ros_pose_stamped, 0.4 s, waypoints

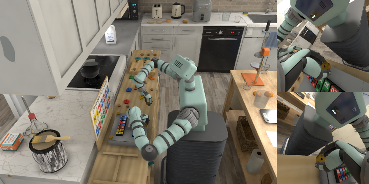R 350 -121 950, 0 0 -100, -76 65 0, 20, tips 13 22 104, 20 55 105, 5 56 105. L 350 121 950, 0 0 -100, 50 87 0, 21, tips 14 -23 104, 19 -57 104, 5 -55 105. Base. Camera 220 1187 2012, 12 -80 -58, -99 -12 -4
right_pose: {position: {x: 0.3502, y: -0.1214, z: 0.9498}, orientation: {x: -0.420, y: 0.907, z: -0.001, w: 0.000}}
right_gripper: {position: 0.0203}
right_thumb: {thumb_x: 0.0126, thumb_y: 0.0224, thumb_z: 0.1042}
right_index: {index_x: 0.0200, index_y: 0.0549, index_z: 0.1046}
right_middle: {middle_x: 0.0045, middle_y: 0.0556, middle_z: 0.1051}
left_pose: {position: {x: 0.3502, y: 0.1213, z: 0.9497}, orientation: {x: -0.259, y: -0.966, z: 0.000, w: 0.001}}
left_gripper: {position: 0.0206}
left_thumb: {thumb_x: 0.0137, thumb_y: -0.0226, thumb_z: 0.1042}
left_index: {index_x: 0.0189, index_y: -0.0568, index_z: 0.1045}
left_middle: {middle_x: 0.0051, middle_y: -0.0549, middle_z: 0.1047}
base: {forward: 0.0000, left: 0.0000, turn_left: 0.000}

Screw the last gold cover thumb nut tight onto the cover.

right_pose: {position: {x: 0.3502, y: -0.1220, z: 0.9497}, orientation: {x: -0.420, y: 0.907, z: 0.000, w: 0.000}}
right_gripper: {position: 0.0058}
right_thumb: {thumb_x: 0.0132, thumb_y: 0.0394, thumb_z: 0.0992}
right_index: {index_x: 0.0190, index_y: 0.0482, index_z: 0.1028}
right_middle: {middle_x: 0.0049, middle_y: 0.0463, middle_z: 0.1017}
left_pose: {position: {x: 0.3503, y: 0.1207, z: 0.9498}, orientation: {x: -0.259, y: -0.966, z: -0.001, w: 0.001}}
left_gripper: {position: 0.0054}
left_thumb: {thumb_x: 0.0147, thumb_y: -0.0379, thumb_z: 0.1000}
left_index: {index_x: 0.0180, index_y: -0.0486, index_z: 0.1023}
left_middle: {middle_x: 0.0047, middle_y: -0.0470, middle_z: 0.1013}
base: {forward: 0.0033, left: 0.0570, turn_left: 0.000}
